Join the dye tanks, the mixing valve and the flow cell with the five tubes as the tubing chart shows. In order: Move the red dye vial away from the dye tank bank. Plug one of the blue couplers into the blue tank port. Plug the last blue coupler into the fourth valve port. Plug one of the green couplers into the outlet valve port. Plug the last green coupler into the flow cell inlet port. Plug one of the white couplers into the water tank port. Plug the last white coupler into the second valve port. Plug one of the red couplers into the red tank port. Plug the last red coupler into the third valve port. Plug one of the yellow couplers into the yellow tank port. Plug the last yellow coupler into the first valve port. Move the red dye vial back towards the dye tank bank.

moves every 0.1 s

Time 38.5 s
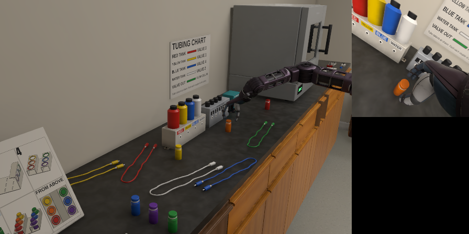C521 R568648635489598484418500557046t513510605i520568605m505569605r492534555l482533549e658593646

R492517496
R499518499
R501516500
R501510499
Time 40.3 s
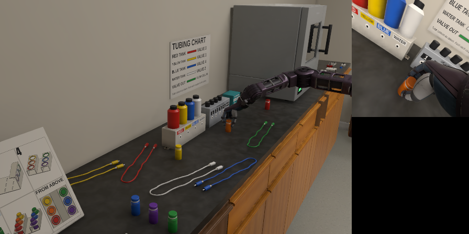C521 R566656634488598484418500557024t513519605i520555606m505556606r492534556l482533550e655598644

Rt500509498i499496499m500497498r500500499l500500499
Rt501517496i499494498m500494497r500500497l500500498
Rt502520494i499492497m499492497
Ri499491497l501500498
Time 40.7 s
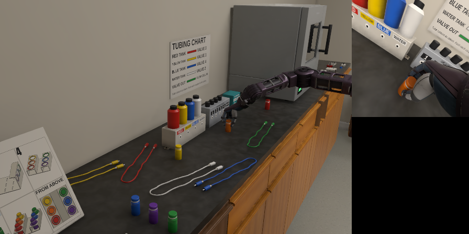C521 R566656634488598484418500557022t513521605i520554606m506556605r492534554l482533549e655598644

Ri498490497m499490497r500500498l501500498
Ri498489497r500500498
Rr500500498l500500498
hold
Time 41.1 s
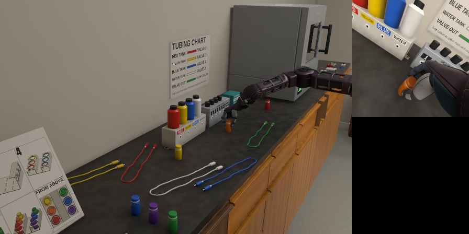C521 R566656634488598484418500557021t513521604i520554605m505555605r492534551l482533546e655598644

Rt501519495r500500498l500500498
hold
hold
Rr500501498l500501499
R498498498
